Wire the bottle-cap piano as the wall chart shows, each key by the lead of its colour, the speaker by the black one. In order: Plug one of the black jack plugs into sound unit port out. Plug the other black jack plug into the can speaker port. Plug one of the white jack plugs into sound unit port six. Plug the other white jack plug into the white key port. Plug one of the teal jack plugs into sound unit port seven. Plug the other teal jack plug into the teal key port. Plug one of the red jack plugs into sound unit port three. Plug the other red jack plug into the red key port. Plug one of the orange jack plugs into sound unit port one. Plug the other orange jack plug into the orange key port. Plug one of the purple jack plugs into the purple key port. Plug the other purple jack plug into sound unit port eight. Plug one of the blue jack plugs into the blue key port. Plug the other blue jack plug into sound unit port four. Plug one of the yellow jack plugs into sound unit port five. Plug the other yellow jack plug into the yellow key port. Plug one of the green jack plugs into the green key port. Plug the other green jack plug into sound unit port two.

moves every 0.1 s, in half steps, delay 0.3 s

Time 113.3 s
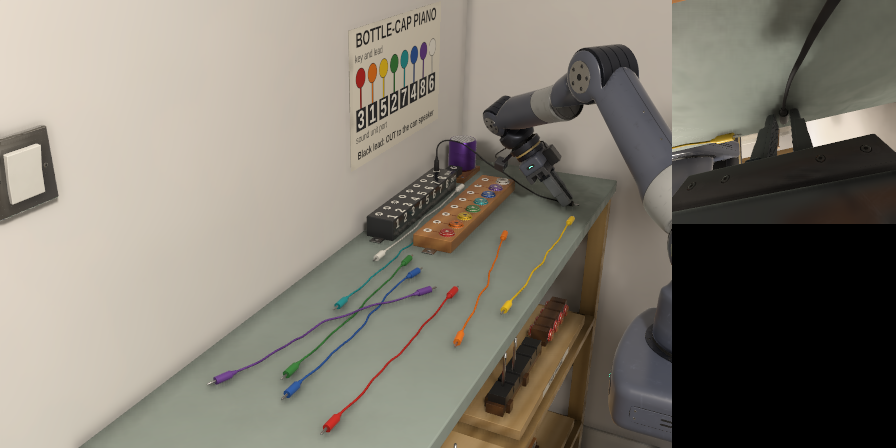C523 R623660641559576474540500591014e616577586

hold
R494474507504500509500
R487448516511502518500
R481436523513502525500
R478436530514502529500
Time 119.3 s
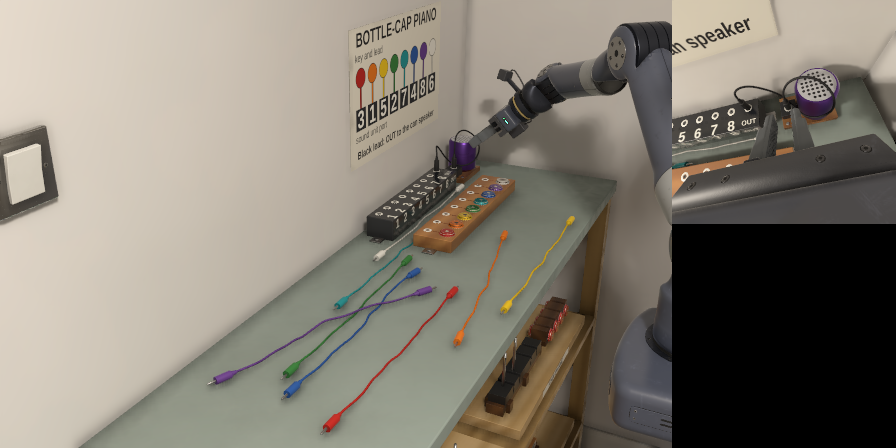C523 R578635679433566535544498590021e631567582

R536488424500466488500
R507498414500466488500
R478510406502466488500
R459518400502466488500
R452520396502466488500
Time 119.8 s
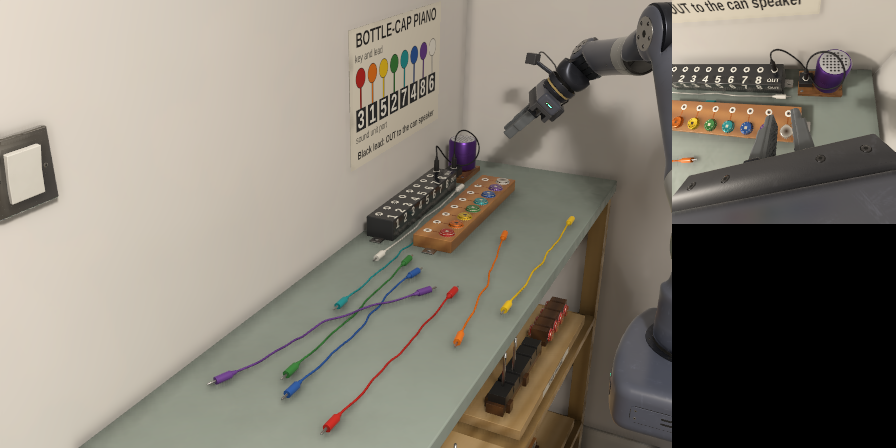C523 R592626662433572517517492598021e639558573

R450518396502466488500
R448516402503468486500
R445516409503468486500
R433514417502466488500
R426512424502466488500
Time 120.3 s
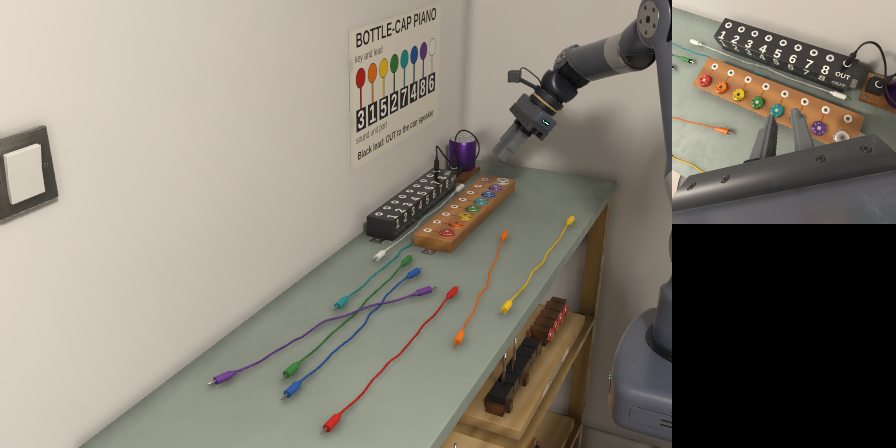C523 R581631634439579499484489598021e634550561

R420510433502468488500
R413508436502468488500
R412508439502468488500
R412508439502468488500
R414508440502468490500
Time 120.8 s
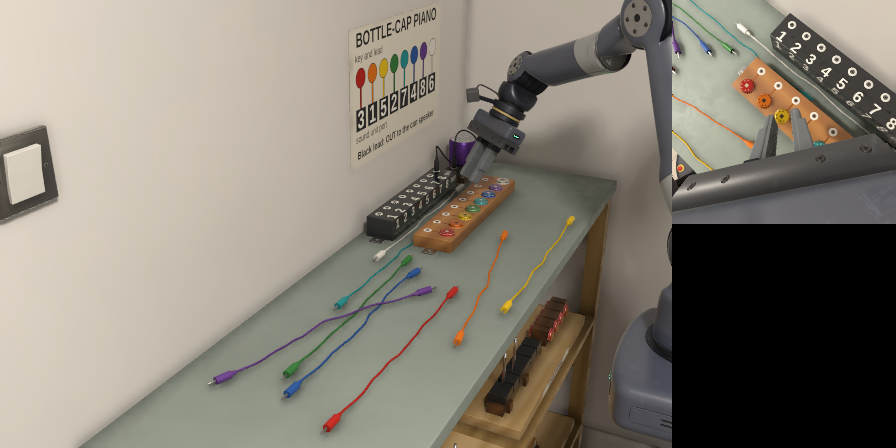C523 R561635613452586485454490588021e625547554

R412508439502468490500
R414516440502468488500
R418524443502468488500
R421534445502468488500
R428538451502470490500
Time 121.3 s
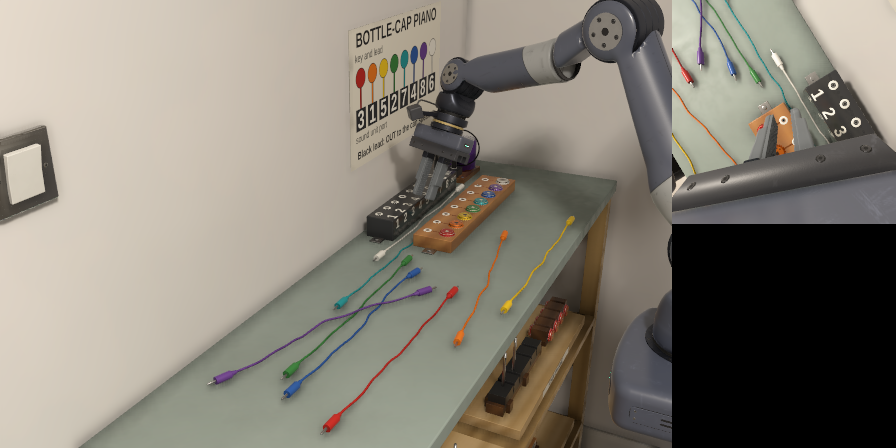C523 R537638596468591474428494569021e611552553

R455524469501482494500
R486508489500494500500
hold
R504498501
R502498500500500500500
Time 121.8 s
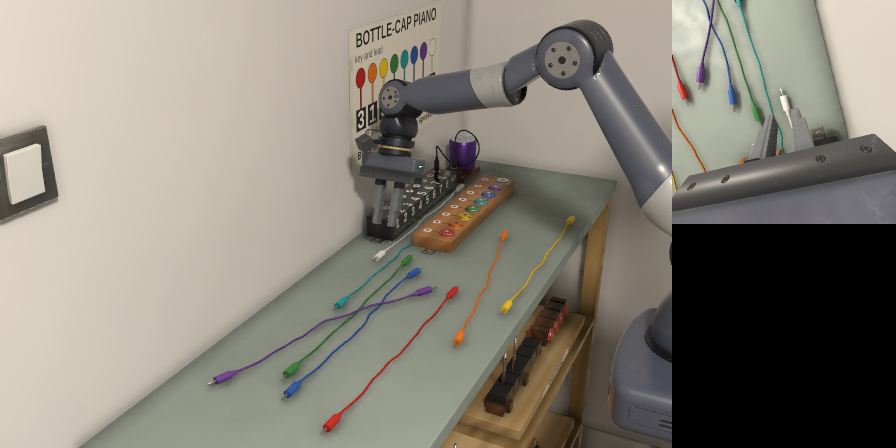C523 R520646583484594471413501550021e594561553

hold
R499510496
R496534489
R493548486
R493546486500498500500
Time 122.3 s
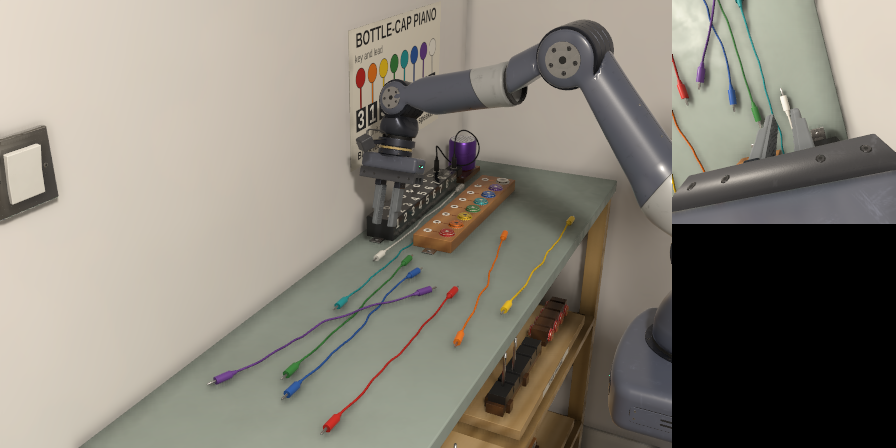C523 R520646583483594470413500550021e594562553

R494538489
R498532491
R501522494
hold
hold
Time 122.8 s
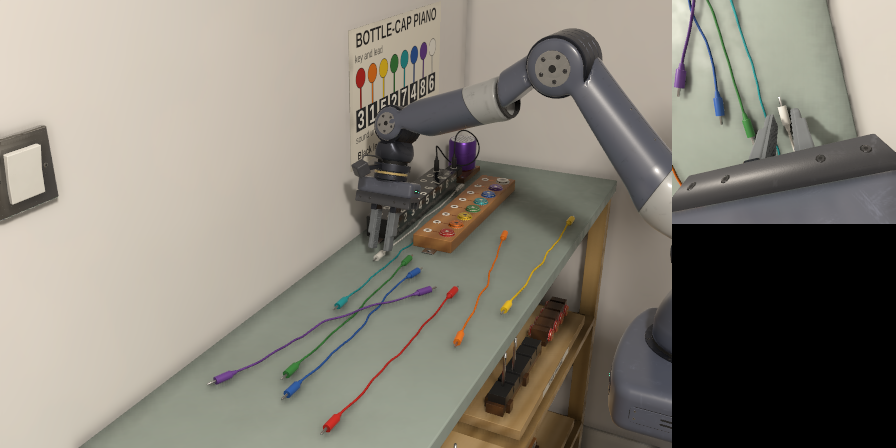C523 R518658580484594470413501549021e590565554

R500498500500500500479
hold
R502498500
hold
hold
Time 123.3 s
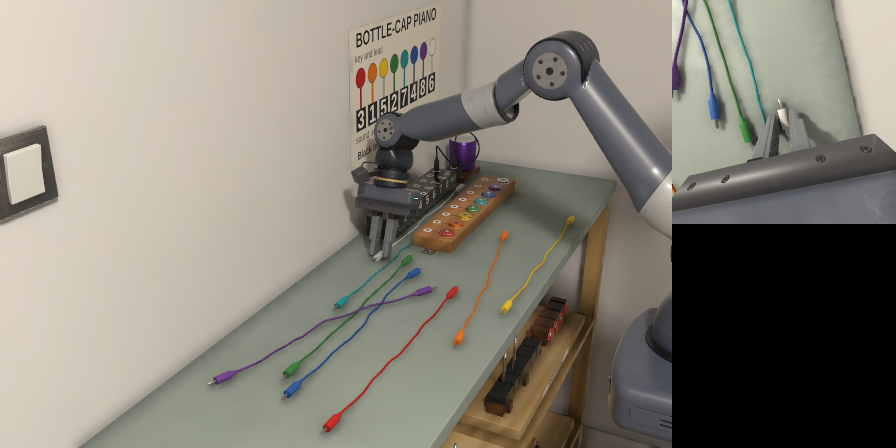C523 R517660580484594470413501549012e589566554

hold
hold
hold
hold
R504498501
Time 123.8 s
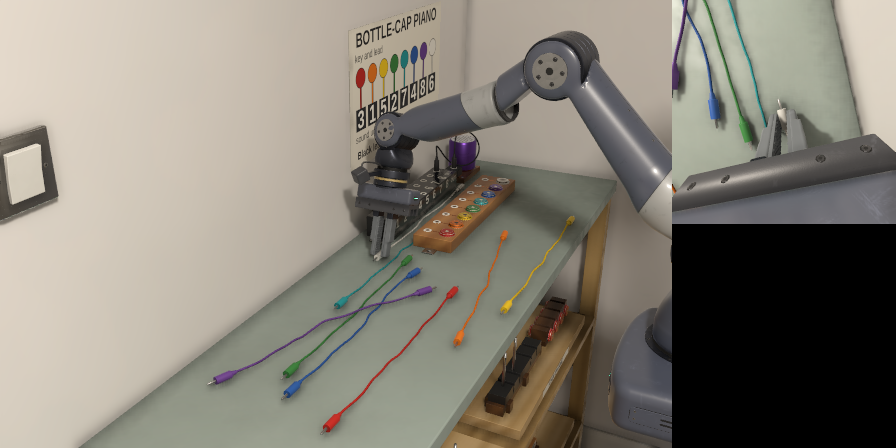C523 R517660580484594470413501549011e589566554

hold
hold
hold
hold
R488490479
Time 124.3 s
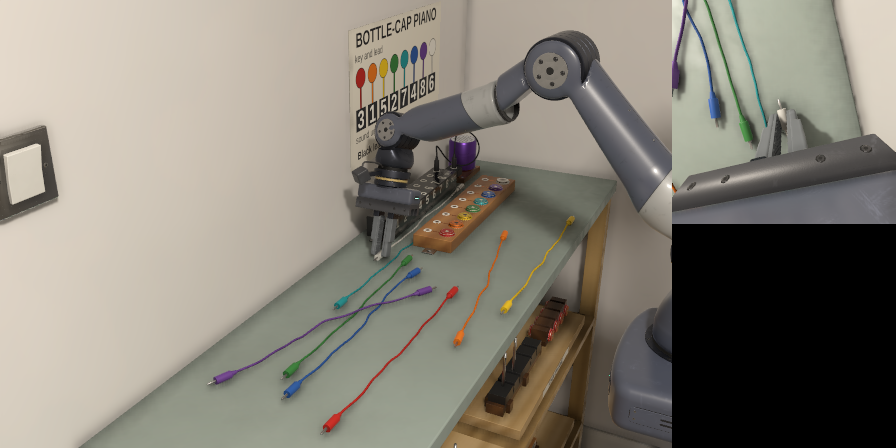C523 R518660580484594470413501549011e589566554

R474482456
R465484440
R460490435
R454492425500500502500
R451496421
